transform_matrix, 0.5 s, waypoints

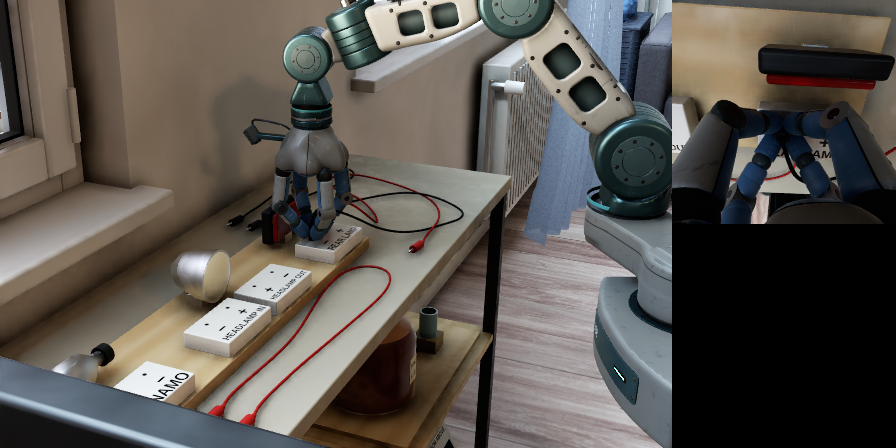R 551 -236 61, 0 0 -100, -91 -40 0, 9, tips 0 -15 156, 13 0 155, 0 13 155, -15 0 156. Base. Camera 517 1042 576, 0 -93 -37, -100 0 0
matrix: 0.404 -0.915 -0.002 0.551 -0.915 -0.404 0.001 -0.236 -0.002 0.002 -1.000 0.061; gripper: 0.009; thumb: 0.000 -0.015 0.156; index: 0.013 0.000 0.155; middle: 0.000 0.013 0.155; ring: -0.015 0.000 0.156
base: 0.000 0.000 0.000

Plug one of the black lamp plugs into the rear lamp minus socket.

matrix: 0.404 -0.915 -0.001 0.551 -0.915 -0.404 0.000 -0.235 0.000 0.001 -1.000 0.062; gripper: 0.023; thumb: 0.000 -0.022 0.158; index: 0.021 0.000 0.157; middle: 0.000 0.021 0.157; ring: -0.021 0.000 0.157
